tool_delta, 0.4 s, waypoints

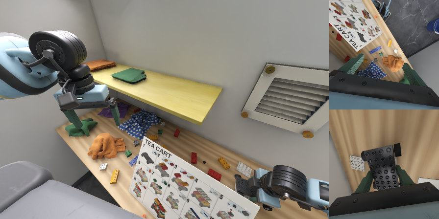R 387 573 178, 9 97 21, -37 23 -90, 63. L -213 246 258, 1 100 0, -99 1 -12, 110. Base. Head 17 37. Camera 648, 0 60 80, 100 0 0

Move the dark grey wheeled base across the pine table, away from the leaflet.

R500499500500500500481 L500500500 B483521380
